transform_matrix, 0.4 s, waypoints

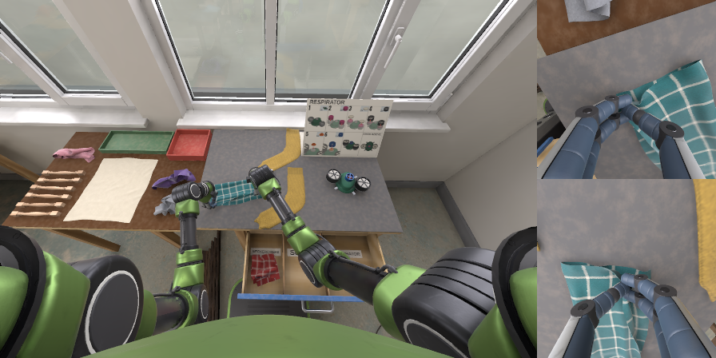R 558 59 781, -2 5 -100, -95 -30 0, 0, tips 0 -4 146, 12 2 147, -12 1 147. L 490 264 780, 0 0 -100, 93 -38 0, 0, tips 0 2 143, 12 -1 146, -12 2 145. Base. Head 0 57. Camera 103 1 1601, 54 0 -84, 0 -100 0
right matrix: 0.301 -0.953 -0.016 0.558 -0.952 -0.302 0.054 0.059 -0.057 -0.001 -0.998 0.781; gripper: 0.000; thumb: 0.000 -0.004 0.146; index: 0.012 0.002 0.147; middle: -0.012 0.001 0.147
left matrix: 0.377 0.926 0.005 0.490 0.926 -0.377 0.000 0.264 0.002 0.004 -1.000 0.780; gripper: 0.000; thumb: 0.000 0.002 0.143; index: 0.012 -0.001 0.146; middle: -0.012 0.002 0.145
base: 0.000 0.000 0.000
head: 0.002 0.999

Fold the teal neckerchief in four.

right matrix: 0.302 -0.953 -0.017 0.558 -0.952 -0.302 0.053 0.059 -0.056 0.000 -0.998 0.780; thumb: 0.000 0.023 0.129; index: 0.012 -0.020 0.135; middle: -0.012 -0.020 0.134
left matrix: 0.377 0.926 0.004 0.490 0.926 -0.377 0.001 0.263 0.002 0.004 -1.000 0.776; thumb: 0.000 -0.019 0.130; index: 0.012 0.017 0.136; middle: -0.012 0.019 0.135
